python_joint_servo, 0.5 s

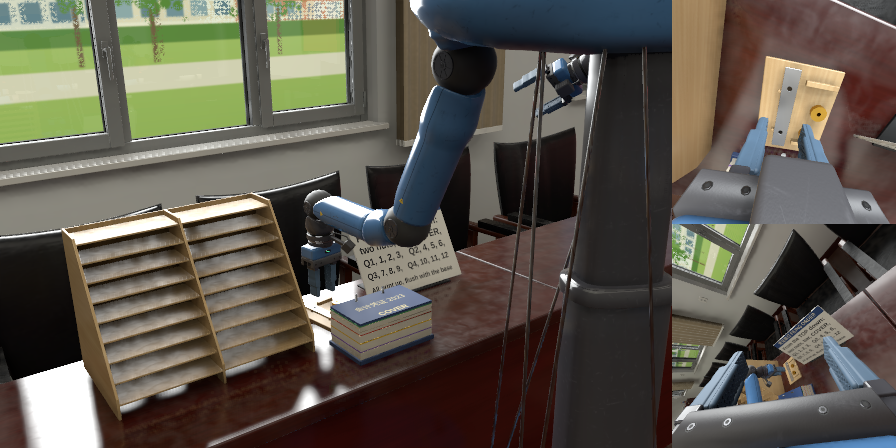R joints 4 32 121 50 -105 -150, 589 -87 1291, 49 70 -51, 25 -68 -69, 94. L joints 33 18 74 0 -92 5, 471 472 845, 0 0 -100, 62 -79 0, 40. Torso joints 760. Base. Camera -1108 517 1509, 95 -5 -30, -6 -100 -3
right.servo_j([0.071, 0.567, 2.112, 0.870, -1.837, -2.615])
right.gripper.move(0.094)
left.servo_j([0.580, 0.319, 1.295, -0.001, -1.614, 0.084])
left.gripper.move(0.040)
torso.move(0.760)
base.move(0.000, 0.000, 0.000)

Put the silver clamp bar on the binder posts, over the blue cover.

left.servo_j([0.580, 0.327, 1.218, -0.001, -1.545, 0.080])
